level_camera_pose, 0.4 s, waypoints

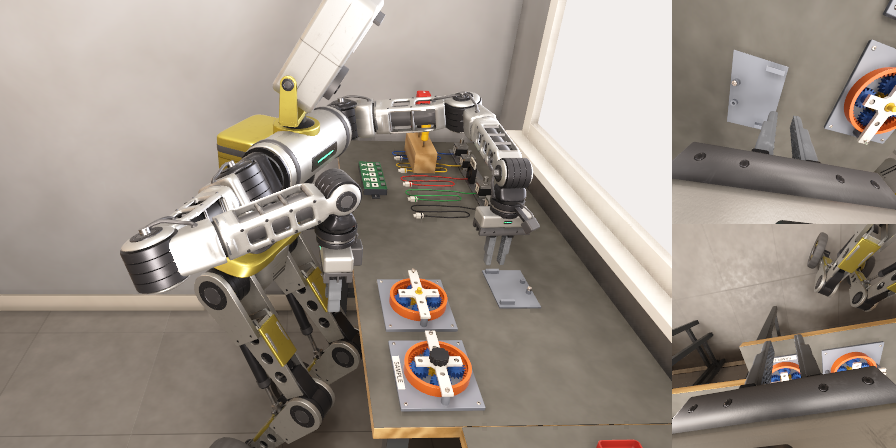R 18 611 778, 0 100 0, -11 0 99, 30. L 378 682 1026, 0 100 0, -99 0 -11, 20. Base. Camera 773, 2 51 86, 100 -4 0
R505653445500600500489500599030 L594670506500600500401500489020 B500500500

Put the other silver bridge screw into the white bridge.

L617675505501600500401501488020
